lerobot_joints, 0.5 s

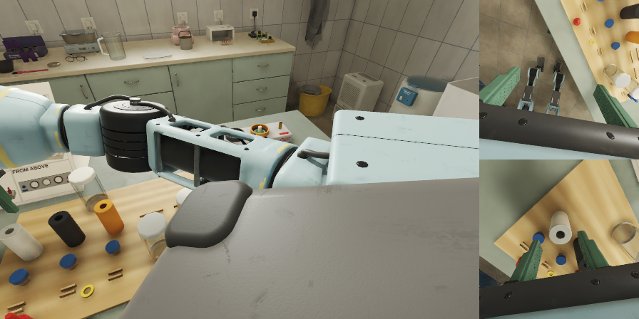R joints 109 16 -73 51 76 -100 17, 651 -174 128, -2 0 -100, 27 -96 0, 54. L joints 126 3 -67 84 -80 114 -94, 431 -34 318, 0 0 -100, 0 -100 0, 110. Torso joints 432. Base. Head -70 40. Camera 129 -80 502, 26 -72 -64, -94 -34 0
{"right_j1.pos": 108.6, "right_j2.pos": 15.8, "right_j3.pos": -72.5, "right_j4.pos": 50.8, "right_j5.pos": 76.1, "right_j6.pos": -99.9, "right_j7.pos": 17.4, "right_grip.pos": 49, "left_j1.pos": 125.6, "left_j2.pos": 2.9, "left_j3.pos": -67.1, "left_j4.pos": 84.0, "left_j5.pos": -79.8, "left_j6.pos": 114.2, "left_j7.pos": -94.3, "left_grip.pos": 100, "t1.pos": 431.7, "forward.pos": 0.0, "left.pos": 0.0, "turn_left.pos": 0.0, "pan.pos": -70.0, "tilt.pos": 39.8}

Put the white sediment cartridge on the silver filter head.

{"right_j1.pos": 105.5, "right_j2.pos": 16.7, "right_j3.pos": -75.4, "right_j4.pos": 51.8, "right_j5.pos": 76.4, "right_j6.pos": -95.3, "right_j7.pos": 16.9, "right_grip.pos": 49, "left_j1.pos": 125.7, "left_j2.pos": 2.9, "left_j3.pos": -67.1, "left_j4.pos": 84.0, "left_j5.pos": -79.8, "left_j6.pos": 114.2, "left_j7.pos": -94.3, "left_grip.pos": 100, "t1.pos": 431.2, "forward.pos": -0.1, "left.pos": 0.2, "turn_left.pos": 0.0, "pan.pos": -69.9, "tilt.pos": 39.9}
